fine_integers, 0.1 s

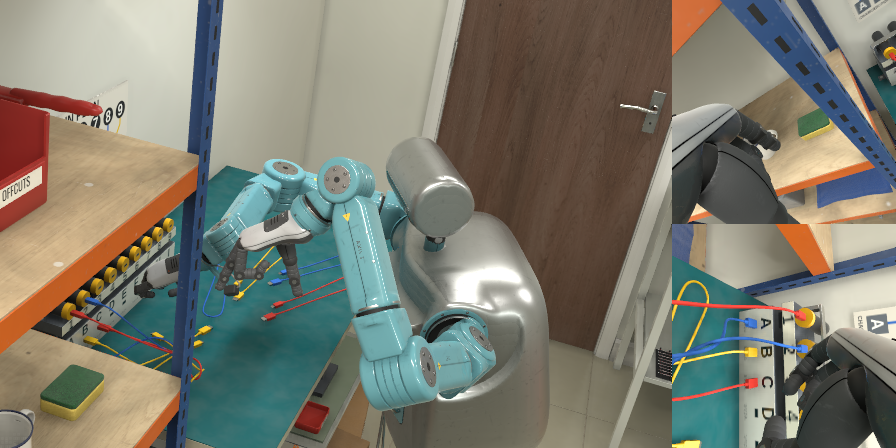R 640 -85 933, 14 -50 -86, 97 26 0, 14, tips 17 27 107, 18 67 108, 7 44 74. L 475 299 1210, 0 0 -100, -100 0 0, 72, tips 15 12 123, 16 -105 124, 6 -44 74. Base. Camera 565 1471 1938, -14 -88 -46, -99 9 14
63961,-8537,93303,16274,21219,-4517,1359,1733,2657,10668,1764,6673,10782,663,4357,7406,47521,29919,121016,-22209,22210,-24,7188,1521,1230,12299,1554,-10536,12380,610,-4381,7432,0,0,0

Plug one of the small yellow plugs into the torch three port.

62031,-9783,92384,19399,19451,-5029,1334,1739,2638,10669,1766,6678,10777,664,4358,7416,47519,29923,121012,-22210,22211,-26,7199,1517,1199,12309,1587,-10566,12422,613,-4380,7420,9,15,0
